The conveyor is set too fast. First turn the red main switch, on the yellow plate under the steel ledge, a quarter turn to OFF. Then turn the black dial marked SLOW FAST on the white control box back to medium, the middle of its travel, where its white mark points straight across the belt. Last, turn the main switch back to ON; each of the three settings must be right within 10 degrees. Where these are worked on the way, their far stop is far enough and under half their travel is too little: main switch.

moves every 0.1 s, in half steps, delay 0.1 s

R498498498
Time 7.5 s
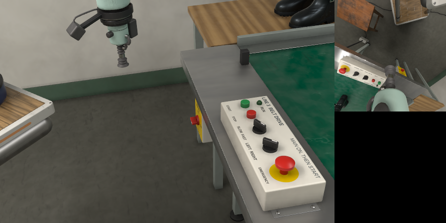C534 R475598436500600500419500559040e421475455

R500508508501502494500
R503526524503506483500
R506546542503510475500
R511560553504512469500
R512568561503510465500
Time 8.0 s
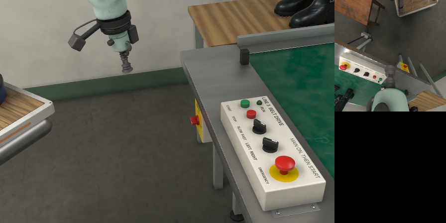C534 R477606443514599501423510563040e423476458

R512570561501510463500
R513570563500508461500
R513570563500506461500
R514568560503504463500
R515568562503502463500
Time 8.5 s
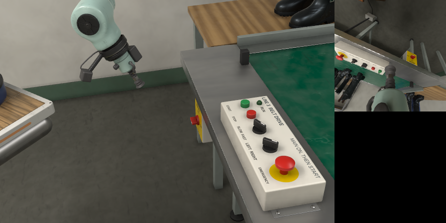C534 R481626460547588500436534569040e441489468

R517568562504500460500
R517570564504498460500
R519570562507498462500
R519568562508498462500
R519568563510498461500e535632562
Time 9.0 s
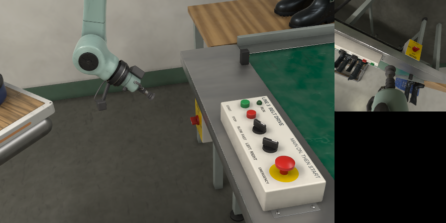C534 R486646477574567503451551571040e460518487

R521568563511498463500
R521568561513498465500
R521568561517498464500
R525568560519498465500
R525566560520498467500e495618524
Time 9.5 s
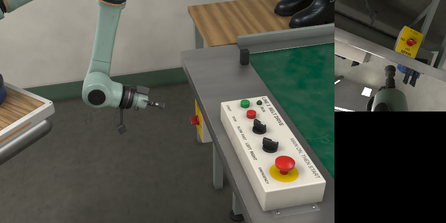C534 R492666495592537511468555577040e465554502

R527566560520498469500e493614516
R531566561523500471500
R530558555523500473500
R523544544521500475500
R516528529517500482500
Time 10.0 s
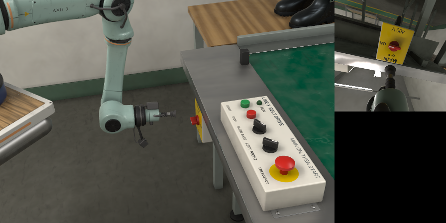C534 R500683511598508516483545588040e461585507

R509514514510500490500
R503506505
hold
R500498500
hold
hold
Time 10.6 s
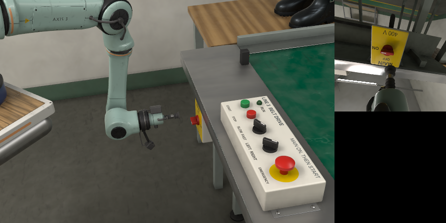C534 R502687514599500516486540590040e459594507

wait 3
R498496498
hold
hold
R502496500
R521496504
R540496508
R544496507
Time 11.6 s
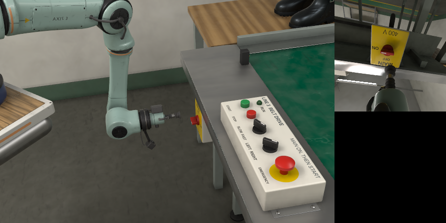C534 R504686514599500516486540590040e460593507

R540498506
R529504504
R517508503
R505512505
R499516506
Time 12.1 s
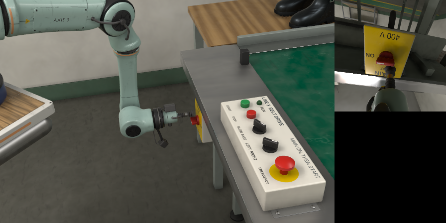C534 R513688516599500516486540590040e461594505

R495520507
R499518504
R498518498
R497518495
R498516490
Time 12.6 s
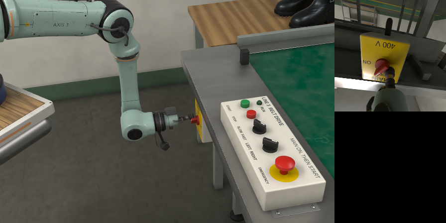C534 R513692518599500516486540590040e459599504

R500508492
R499504494
hold
hold
R500498498
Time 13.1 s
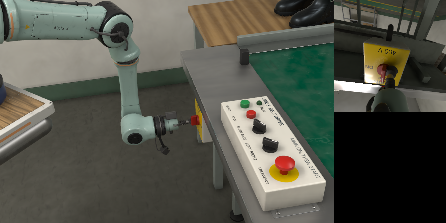C534 R513695516599500516486540590040e459602503

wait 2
R493496504499500504500
R486496509498500511500e508478500
R471492506498500521500
R456484495496500531500
R458458482495500534500
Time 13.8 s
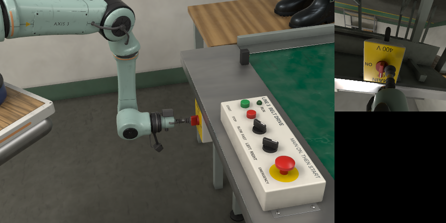C534 R509694517598512516481540590040e461597504

R467434470495500534500
R479418457495500536500
R493412446495500536500e534358454
R506410438495500534500e528360439
R515414434495500534500e519362433
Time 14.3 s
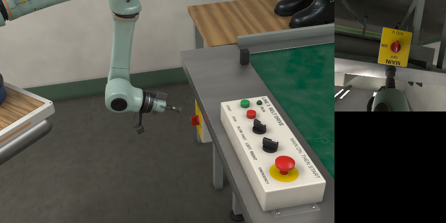C534 R503675506588544514468536588040e469564499

R522418430495500534500e508366427
R528420429495502534500e498372423
R535424430495502536500
R539428429495500536500
R542432428495500534500
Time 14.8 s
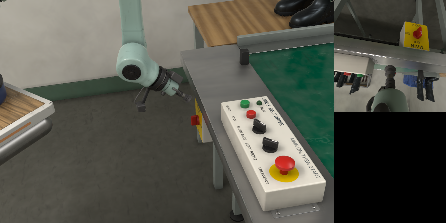C534 R511654488570571511458528586040e470529479

R548438427495500534500
R553444428495500536500
R557448427495500536500
R561452430495500536500
R567458429493500536500
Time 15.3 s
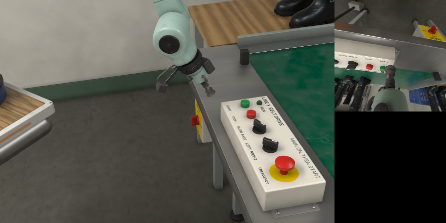C534 R526639468543590507450517585040e463511470

R572470432493500536500
R574482434495500534500
R568494445496500531500
R559500459496500529500
R543504471497500523500
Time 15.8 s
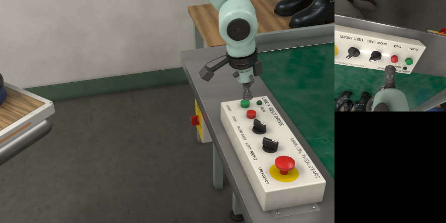C534 R546633451513599502447505584040e470521468

R529506480497500517500
R518504490498500511500
R509500494499500506500
R502500498
R500498500
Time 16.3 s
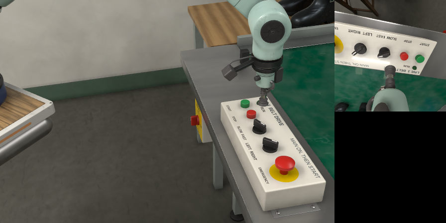C534 R553635447500600500446500584040e477532464

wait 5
R496496501
hold
hold
hold
R496520501
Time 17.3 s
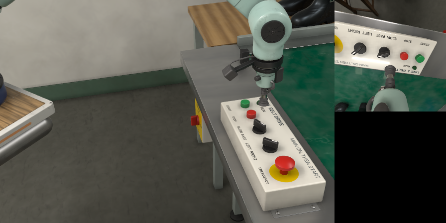C534 R553635447500600500446500584040e477533464

R496542503
R496546501
R494538499
R491528496
R489514494
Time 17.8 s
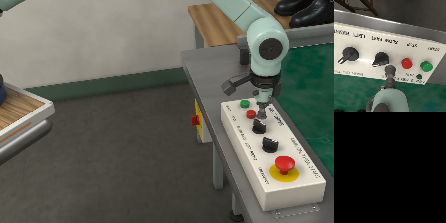C534 R552646448500600500446500584040e479539464

R482506493
R476500491
R475498489
R480498490
R483498487
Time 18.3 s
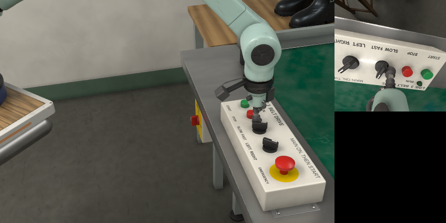C534 R548647446500600500446500584040e479537464

R487496486
R492496489
R494496493
hold
hold
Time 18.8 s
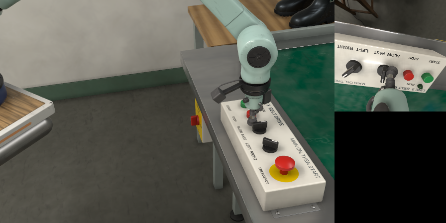C534 R546647444500600500446500584040e478536463

hold
R495492507501500494500
R495486515502500487500
R496468519503500477500
R489452518506500468500
R466450525505500464500
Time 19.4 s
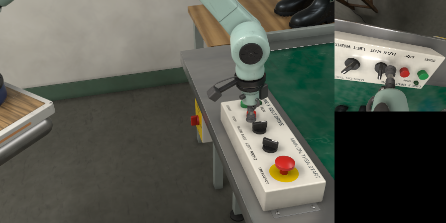C534 R546644447510600502446504584040e476530464

R444460536505500464500
R429474551507500464500
R423488563507500464500
R424504569505502464500
R429516572505502464500e504494469
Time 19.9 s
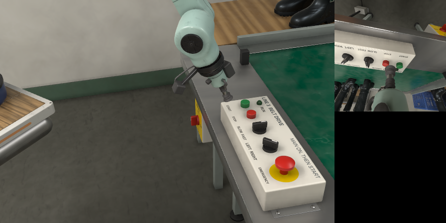C534 R531636458542590507450517585040e465510462

R434526575505500462500
R440534574505500462500
R444542575507500462500
R448546574507500462500
R452552575507498464500e537604562
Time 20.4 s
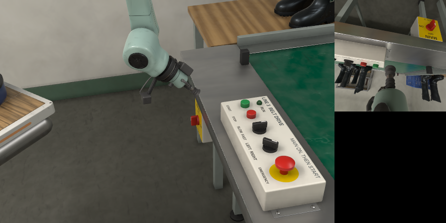C534 R514645479570571510458529586040e470518462

R458558572507500464500e530618569
R463562569505500462500e518630578
R467566570505500462500e507636582
R473570567507500462500e494640579
R479574566507500462500e482642573
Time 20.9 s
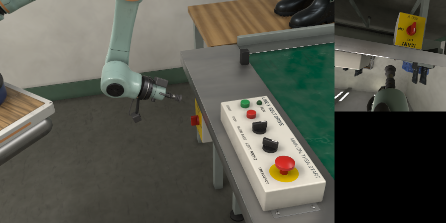C534 R503662499589543514469537588040e476550482

R488580562505500462500e472644563
R497580554505500464500
R506568540506500468500
R511552526505500473500
R509532516502500481500
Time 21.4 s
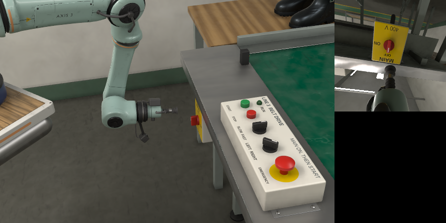C534 R501683514598510515482540590040e468587497

R506516507502500489500
R502506502
hold
hold
hold
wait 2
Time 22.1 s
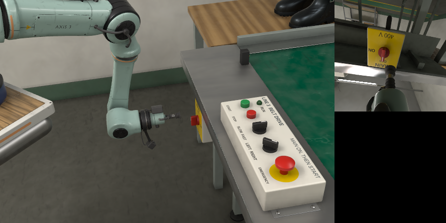C534 R502688517599500515486540591040e465596499

R502498498
hold
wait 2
R516498501500498500500
R533498503
R542498506
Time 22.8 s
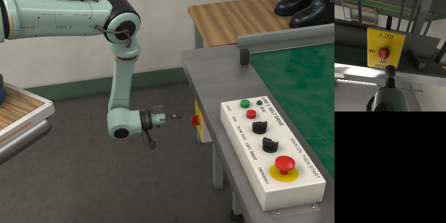C534 R504689517599500516486540591040e465596498

R540498504
R530496498
R519494492
R509492486
R504490479
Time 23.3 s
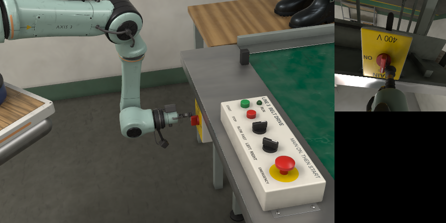C534 R513688517599500516485540590040e467596496

R503490477
R503494477e511496485
R502498479
R500502482
R499504484
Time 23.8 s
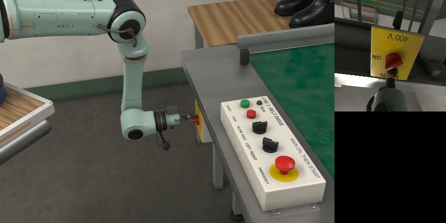C534 R515687512599500516485540591040e469594494

R500506488
R499504494
hold
R500498498
hold
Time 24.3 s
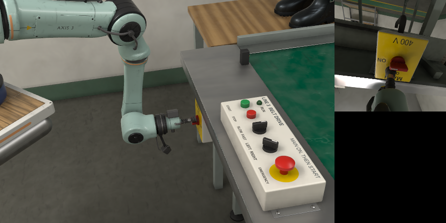C534 R515689510599500516485540591040e469595493

R498498498
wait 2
R496492499
R487486498
R469484498
R448488494
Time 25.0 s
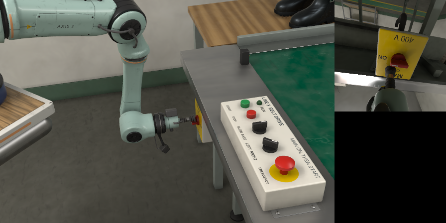C534 R513687509599500516485540590040e469594493

R427486492
R419482492
R425480493e493496514
R440480494
R462486495
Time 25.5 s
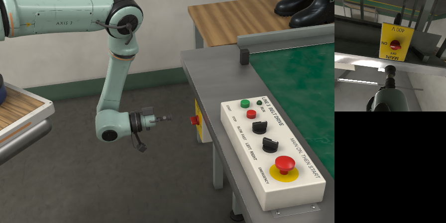C534 R494683507599501516485540590040e467592497

R481492498e489498517
R491496498e489500515
hold
hold
hold
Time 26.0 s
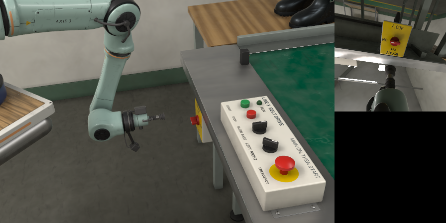C534 R490682507599500516485540590040e465592500

hold
hold
hold
hold
hold
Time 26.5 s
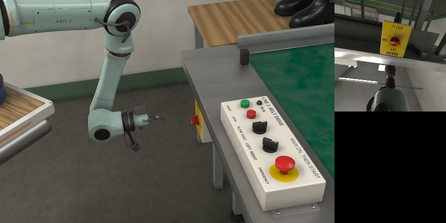C534 R490682507599500516485540590040e465592500

hold
hold
hold
hold
hold
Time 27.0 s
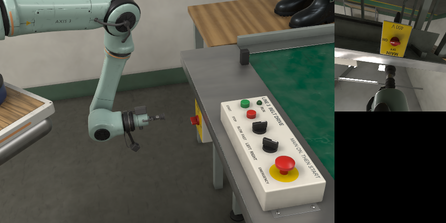C534 R490682507599500516485540590040e465592500

done
